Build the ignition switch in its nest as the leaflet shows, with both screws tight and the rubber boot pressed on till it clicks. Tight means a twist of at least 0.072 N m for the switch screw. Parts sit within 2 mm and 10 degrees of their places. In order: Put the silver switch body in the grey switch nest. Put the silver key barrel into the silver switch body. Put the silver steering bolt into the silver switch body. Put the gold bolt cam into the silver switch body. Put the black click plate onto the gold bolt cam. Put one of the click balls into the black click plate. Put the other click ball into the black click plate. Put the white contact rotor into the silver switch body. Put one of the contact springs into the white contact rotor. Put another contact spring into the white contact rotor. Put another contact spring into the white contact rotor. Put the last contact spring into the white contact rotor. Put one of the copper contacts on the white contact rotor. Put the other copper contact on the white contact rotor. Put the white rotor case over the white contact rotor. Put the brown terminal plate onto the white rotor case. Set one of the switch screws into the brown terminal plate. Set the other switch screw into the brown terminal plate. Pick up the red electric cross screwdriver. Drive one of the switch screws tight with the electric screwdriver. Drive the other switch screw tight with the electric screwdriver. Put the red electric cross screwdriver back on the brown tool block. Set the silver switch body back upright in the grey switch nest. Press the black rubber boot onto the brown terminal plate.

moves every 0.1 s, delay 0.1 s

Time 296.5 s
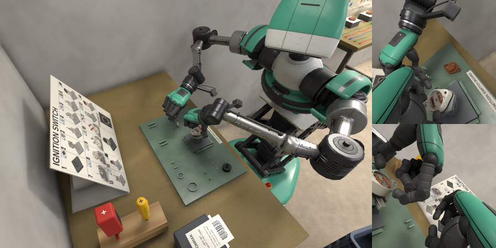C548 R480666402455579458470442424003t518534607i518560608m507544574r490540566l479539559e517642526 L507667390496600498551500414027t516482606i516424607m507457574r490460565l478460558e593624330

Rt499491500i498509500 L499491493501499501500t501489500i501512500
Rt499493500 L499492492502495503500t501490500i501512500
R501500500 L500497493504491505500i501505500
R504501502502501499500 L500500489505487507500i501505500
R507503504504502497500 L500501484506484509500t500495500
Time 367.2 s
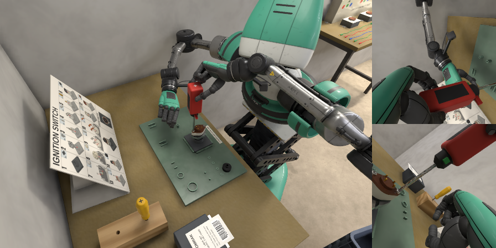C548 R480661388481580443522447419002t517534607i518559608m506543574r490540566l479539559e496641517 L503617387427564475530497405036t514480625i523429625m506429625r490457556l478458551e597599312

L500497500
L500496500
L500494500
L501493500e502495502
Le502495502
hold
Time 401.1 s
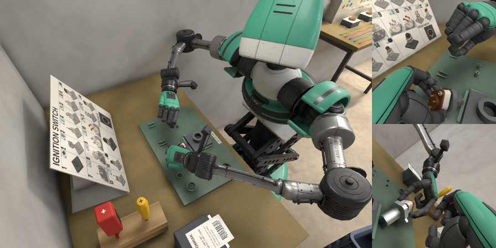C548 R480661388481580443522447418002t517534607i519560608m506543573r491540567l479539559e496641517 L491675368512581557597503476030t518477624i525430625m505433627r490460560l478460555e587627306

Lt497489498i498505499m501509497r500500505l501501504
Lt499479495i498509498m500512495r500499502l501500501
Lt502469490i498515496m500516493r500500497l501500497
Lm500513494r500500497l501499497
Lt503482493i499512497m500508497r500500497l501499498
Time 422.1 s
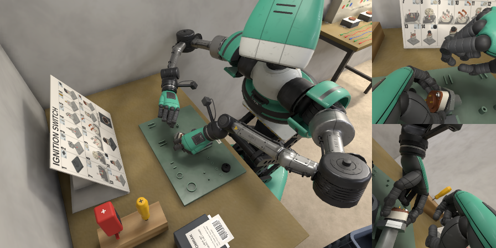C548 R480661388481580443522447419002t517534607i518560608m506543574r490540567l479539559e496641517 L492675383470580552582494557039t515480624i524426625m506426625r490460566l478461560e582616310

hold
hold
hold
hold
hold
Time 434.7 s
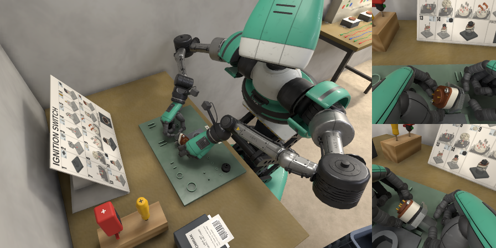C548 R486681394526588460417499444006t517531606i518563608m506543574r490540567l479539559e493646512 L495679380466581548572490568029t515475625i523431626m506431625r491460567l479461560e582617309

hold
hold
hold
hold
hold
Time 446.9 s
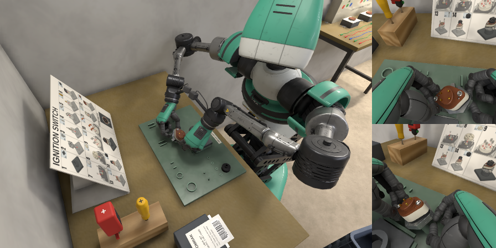C548 R483681394534584458423500436000t517537606i519556608m507543574r490540566l478539560e495645515 L494675382469588537553484583003t512464625i526441628m506451624r490457556l476458551e570609318

R501503500499500499500 L498497502
R501503500499500499500 L498497502498500498500
R501503500499500499500t500499500i497504503 L498497502
R501502500499499499500 L498496503498501499500
R501502500499499499500 L498497503498500499500
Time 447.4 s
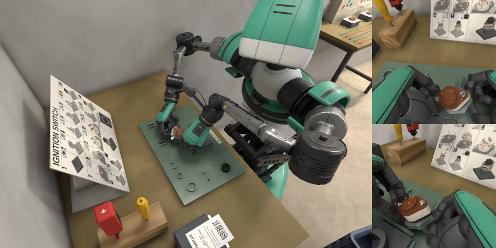C548 R482681395535583456422499437000t517537607i518557608m507544574r490540566l478539560e496645517 L493673383472590534552485584002t513464625i526442627m506451624r490457556l476458551e568608320

R501502499499500499500 L498497503498500498500
R501502499499500499500t500501500 L498497502
R501502500499500499500i498503502 L498498502498500499500
R501502500499500499500i498502501 L498498502498500499500
R501502500499500499500 L498498503498500499500
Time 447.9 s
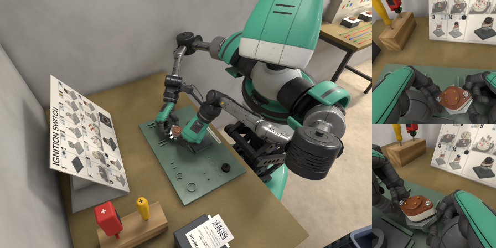C548 R482682396536581454422499437000t517537607i518558609m507544575r490540566l478539560e497645518 L492672384474591531552486584001t513464625i525444627m506451624r490457556l476458551e566606322

R501502500499499499500 L497498503499500499500
L498498502499500499500
Ri498501500
hold
Rt501499500i499500500
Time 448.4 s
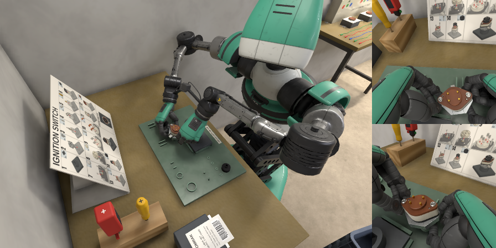C548 R482682396538580454423500436000t517537606i518559609m507544575r490540566l478539560e497645518 L491671385475592529552487585000t513463625i525445626m506450624r490457556l476458551e564606324

hold
Ri499499499
R501500499 L501500500
L501500499
R500499500t501499500i500498499 L502500498
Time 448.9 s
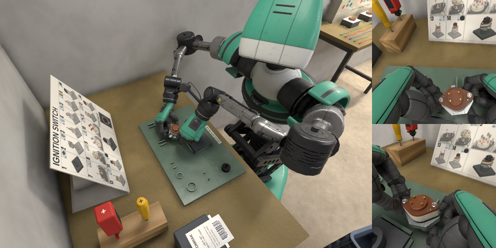C548 R482683396538580454423500436000t517537606i518558608m507544575r490540566l478539560e497645518 L491671385475592529552487585000t513462625i524448626m506450624r490457556l476458551e564606323

Rt501501499i501496498m499500498r500500499l501500499 L502500498
R499499501t501503498i501495497m499500497r500500497l501500497 L502500498
Rt500500501i500501501m499500500r500500501l501500500 L502500498t501492497l501500500
R499500501m500500502l500500501 L503500498
R499500501m500500502r500500502 L503500498
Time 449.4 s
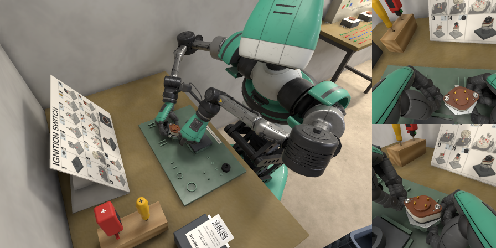C548 R482682396538580454423499436000t518538606i519556607m506544573r490540565l479539559e497645518 L492671384475592529552487585000t515457623i524450625m506451624r490457556l477458551e566606322

R499500502i500501500 L503499498
R498499502 L503499497
Lt501496498i499503499m500502499r500499499l501500499
L501500499t500499500i499502500m500500501r500500501l501500500
Lr500501503l501501502
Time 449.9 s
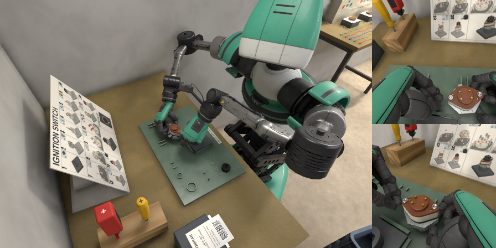C548 R481682397538580454423499436000t518537607i519557608m506544574r490540566l479539559e497645519 L494671382475592529552487585000t515458623i524450625m506451624r490457555l478458551e567606322

Lt500498499i500502499r500502504l501501503
Lt500497499i500502499m500501499
R500500501t500499500i500501500 Lr500501502l501500502
R499499502499499500500 L501499500500502502500r500500501
R497499504498499499500 L501498500501504504500e507498496
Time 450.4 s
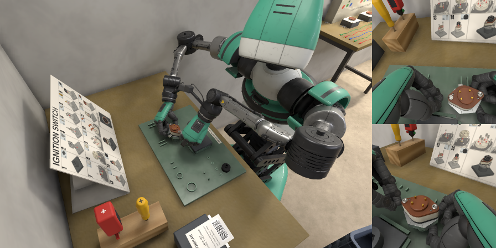C548 R481682397538580454423499436000t518536607i519558608m506544574r490540566l479539559e498644519 L494671382475592529552487585000t515458624i524450625m506451624r490459560l479459554e567606321

R495498504498498499500t500499500 L502498500501506507500
R495498504498497499500 L502497500501508510500l500501500
R495499504 L502498499502509512500
R495498504499498500500 L502496499503510513500
R497498503499498500500 L502497499504510512500
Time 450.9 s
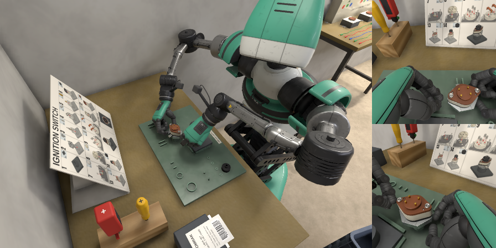C548 R479682399540579453425498433001t518535607i519558608m506544574r490540566l479539559e499643521 L494670382465587535564494577000t515458624i524450625m506451624r490458560l479460555e575608315

L503497500504510510500
L502497500503508508500
L502498500502505506500
hold
hold
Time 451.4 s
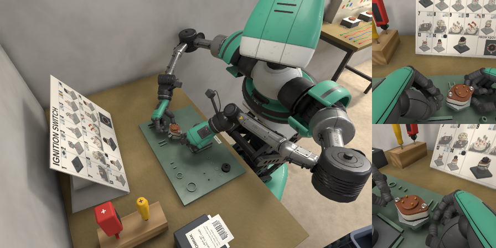C548 R478681400541578453426498432001t518535607i519558608m506544574r490540566l479539559e499643521 L494669382458579544574501568000t515458624i524450625m506451624r490459560l479460555e582613311

hold
Lt500499499i500499500
Lt500510502i501485503m499507492r500500501
Lt499527504i498466504m499512475r500500502l500500501
Lt498545501i493453499m500508460l500500502
Lt501537498i491463496m501499464r500500503l501501504
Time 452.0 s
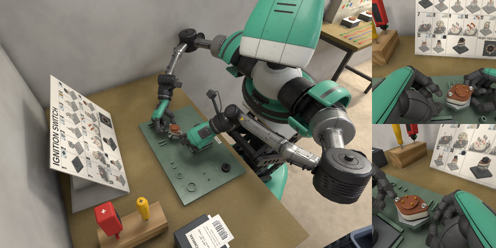C548 R478681400541578453426498432001t518535607i519558608m506544574r490540566l479539559e499643521 L494669382458579544574501568018t515477627i524425629m505462605r490459561l478460555e582613311

Lt501527495i494478494l501501504
Li497491497r500500502l500500502
Lm500498497r500500502l500500501
Lm500498497r500501501
Lr500501501
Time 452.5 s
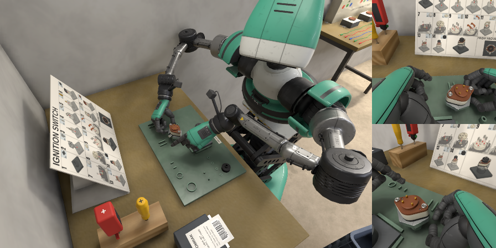C548 R478681400541578453426498432001t518535607i519558608m506544574r490540566l479539559e499643521 L494669382458579544573501568071t515512623i516394624m506457575r490459565l479461559e582613311

Lr500501501
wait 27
L499499500t500491502i499508502
L498499499t500486502i499514502
Lt500485499i500516498
Lt500488494i500511494
Lt500489487i500510486
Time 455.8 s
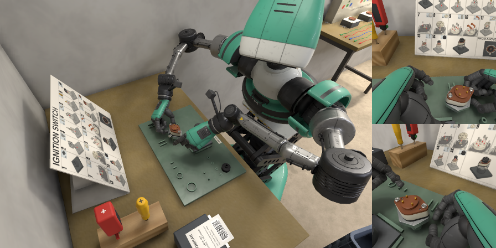C548 R478681400541578453426498432001t518535607i519558608m506544574r490540566l479539559e499643521 L494668382458579544574501568051t515499624i515409625m506456574r490460566l479461559e582613311

Lt501490485i501511485
Lt501491488i502510489
Lt501488494i501510496
Lt501490498i501510500
L500499500t501489499i501512500
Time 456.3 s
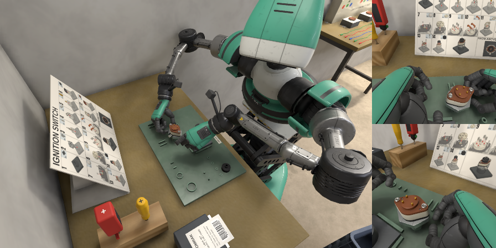C548 R478681400541578453426498432001t518535607i519558608m506544574r490540566l479539559e499643521 L494668382458579544574501568021t517479607i517428608m506456574r490460566l479461559e582613311

R499500499 L499499499t501493500i502511500 B499500500
R497500498 L497499499i501505500 B497500500
R496499498 L495500498t500495500i500504500 B495500500
R495499497 L494500497i500501500e499499500 B493500500
R493499496 L493499495t500502499i501505499m500500499r500500499l500500499e500499500 B491500500
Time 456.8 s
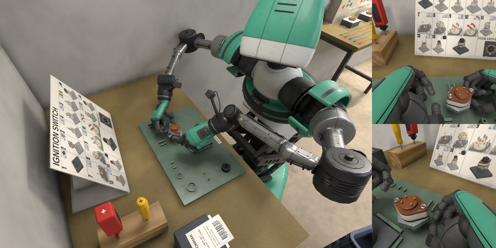C548 R478681399541578453426498432001t518535607i519558608m506544574r490540566l479539559e500643521 L493668382458579544574501568006t518469607i518439608m506456574r490460566l479461559e582613311

R491500494 L491499495t500501500i500501500m500500501r499500500l500499500e499500500 B489500500
R489498494 L490498494i500501500m500500501r499500500e499497501 B488500500
R489500494 L489500494t500497499i500502499m500500499r500500499 B486500500
R488500493 L487500493t500497500i500499500m500500499r501500500 B485500499
R487500492 L486500492500500501500t500499499i500501499l501501500 B484500499
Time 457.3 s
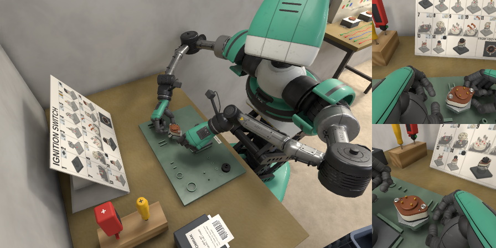C548 R478682400541578453426498432001t518535607i519558608m506544574r490540566l479539559e503646520 L493668382458579544574501568002t518467606i519443607m506456574r490460565l478460559e587613316

R486499491 L486499492t500498500i500499500m500500501 B484500500
R485499491 L486499491 B483500500
R485499491e493501488 L485499491t500499501 B483500500
R485500492 L485500491 B482500500
R486500492 L486500492 B483500500
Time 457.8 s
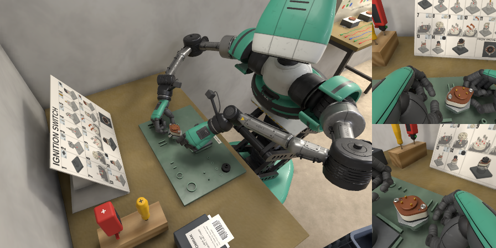C548 R478681399541578453426498432001t518535607i519558608m506544574r490540566l479539559e506648518 L493668382458579544574502568001t518465606i519442607m506456574r490460566l479461559e593614320

R486500492 L486500492 B483500499
R486499492 L486499492e494497504 B484500499
R487500492 L487499492 B485500500
R489500493 L489499493 B486500500
R489499494 L489500494 B487500500
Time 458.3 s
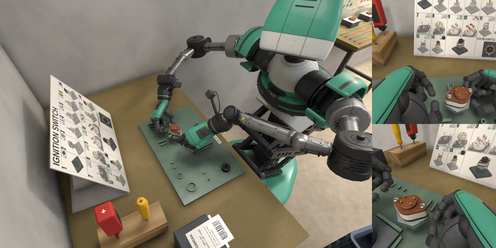C548 R478681400541578453426498432001t518535607i519558608m506544574r490540566l479539559e511650516 L493668382458579544574501567001t518465607i519442607m506456574r490460566l479461559e597613325

R490500495 L490500494 B489500500
R492499495 L492499495 B491500500
R493500496 L494500496 B492500500
R495500497 L495500497 B494500500
B496500500
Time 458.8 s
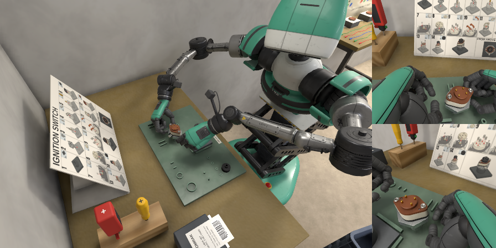C548 R477681400541578453426498433001t518535607i519558608m506544574r490540566l479539559e513651515 L493668382458579545574501567001t518465607i519442607m506456574r490460566l479461559e600614328

R499500499
L499500500
hold
hold
hold
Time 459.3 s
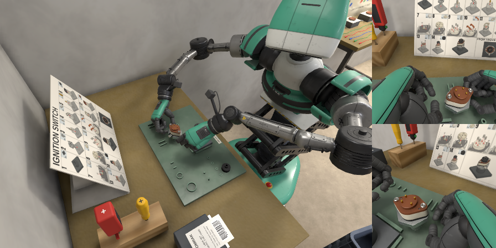C548 R478682400541578453426498433001t518535607i519558608m506544574r490540566l479539559e514651515 L493668382458579545574501567001t518465607i519442607m506456574r490460566l479461559e600614329

R501499499 L499506501
R502499499 L497514501
R503500498 L495520501
R503500498 L495521500500499500500
R503500498 L496519501
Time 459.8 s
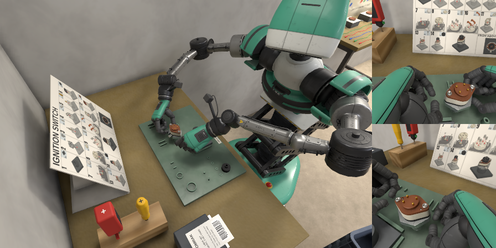C548 R478681399541578453426498433001t518535607i519558608m506544574r490540566l479539559e514651515 L491674383458579544574501567001t518465607i519442607m506456574r490460566l479461559e598617329

R502499498 L497516502e493506503
R502499498 L497511503
R502500498 L497508504
R503500498 L497506506
R503500498 L496505507
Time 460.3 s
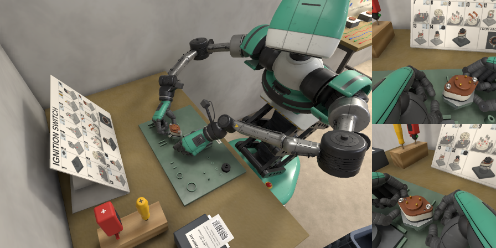C548 R480682398541578453426498433001t518535607i519558608m506544574r490540566l479539559e513651514 L490681384458579544573501568001t518465607i519442607m506456574r490460566l479461559e594621331

R502499498 L496502506
R502500498 L497501506
R502500498 L498500506
R503500498 L498500507499500500500
R503499498 L498499506
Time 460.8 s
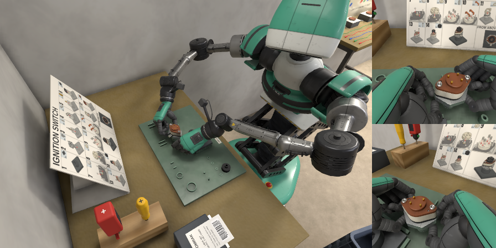C548 R481682397541578453426498433001t518535607i519558608m506544574r490540566l479539559e513651514 L488682388457579544573502568001t518465607i519442607m506456574r490460566l479461559e591622332

R502499498 L498499506
R501499498 L498500504
R501500499 L499500502
hold
hold
hold
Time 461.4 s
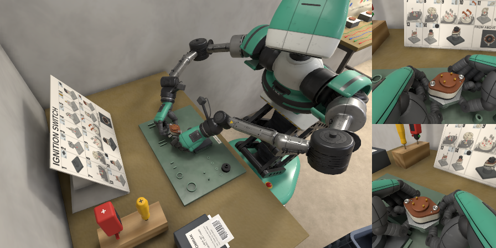C548 R481682396541578453426498433001t518535607i519558608m506544574r490540566l479539559e513651513 L487682389457579543573502568001t518465607i519442607m506456574r490460566l479461559e590622333

hold
R501499499 L500500501
L499499501
L499499502
R501499500 L499498501
R501498500 L500498501
R501497500 L500497500
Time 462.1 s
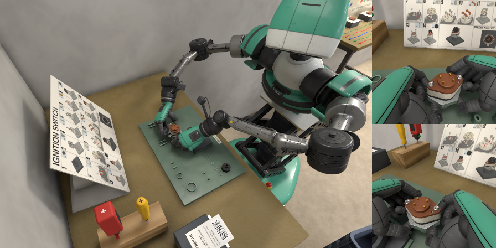C548 R482681396541578453426498433001t518535607i519558608m506544574r490540566l479539559e513651513 L487682390458579543573502568001t517465607i519442607m506456574r490460566l479461559e589622334

R500496500 L500496500
R500496500i499501500 L500496500
L501496500
R501497500 L501497500i499500500
hold
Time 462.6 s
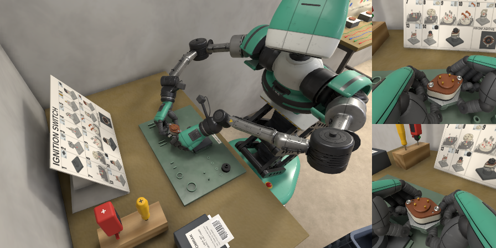C548 R481680396541578453426498433001t517535607i518559608m506544574r490540566l479539559e513651513 L487681390458579544573502568001t517465607i519442608m506456574r490460566l479461559e589621334

Lt501499499
Rt500501499
hold
Ri500499499
hold
